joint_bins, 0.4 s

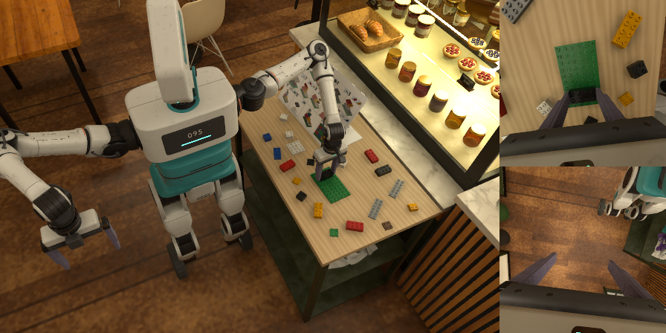R joints -8 119 25 106 -58 95 -154, 366 -392 1151, 0 0 -100, 0 100 0, 128. L joints 78 109 -111 121 -105 61 16, 223 493 821, 0 1 -100, 2 -100 -1, 63. Torso joints 395. Base. Camera 970 -174 2146, -55 24 -80, 42 91 -2

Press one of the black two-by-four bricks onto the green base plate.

126 131 129 127 129 127 129 255 125 121 121 121 126 118 130 105 128 128 128 128
